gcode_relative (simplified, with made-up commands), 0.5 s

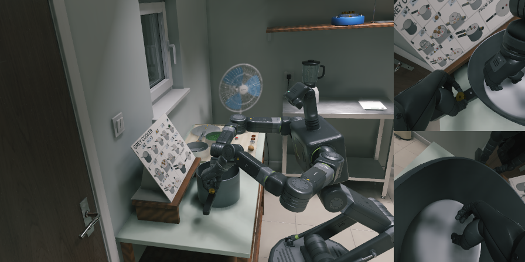R 547 86 21, -7 -12 -99, 50 86 -14, 32, tips 15 23 124, 24 71 125, 6 70 125, -10 41 66, -21 39 60. L 575 206 133, -1 0 -100, -97 22 1, 9, tips 17 -29 124, 16 -61 125, 6 -44 67, -9 -40 59, -21 -40 54. Base. Camera 604 1409 911, 1 -93 -38, -100 2 -7

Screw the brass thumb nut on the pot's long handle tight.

T1 G91 G1 X-0.3 Y0.0 Z0.2 A0.0 B0.0 C0.0 S36.0
T1 M100 (middle) 1.0 -0.1 -0.1
T2 G91 G1 X0.5 Y0.1 Z0.6 A0.3 B-0.1 C-54.3 S0.0
T2 M100 (thumb) -2.3 11.2 3.5
T2 M100 (index) -2.4 -10.9 4.3
T2 M100 (middle) 0.1 -1.1 -1.7
T2 M100 (ring) -0.8 -2.8 -1.4
T2 M100 (little) -0.5 -0.5 -1.3
